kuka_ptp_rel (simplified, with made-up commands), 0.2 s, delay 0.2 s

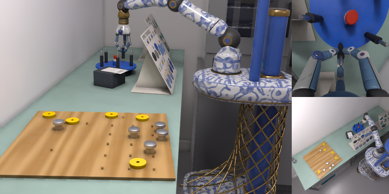R joints 14 54 -10 49 9 78 8, 647 -192 124, 0 1 -100, 86 -51 0, 13, tips 0 -13 146, 12 8 146, -14 8 146. Torso joints 583. Base. Camera 256 1872 530, 11 -94 -32, -99 -13 2

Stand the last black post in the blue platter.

PTP_REL {A1 -0.03, A2 0.23, A3 0.04, A4 0.46, A5 0.02, A6 -0.68, A7 -0.03}
GRIP(0.0)
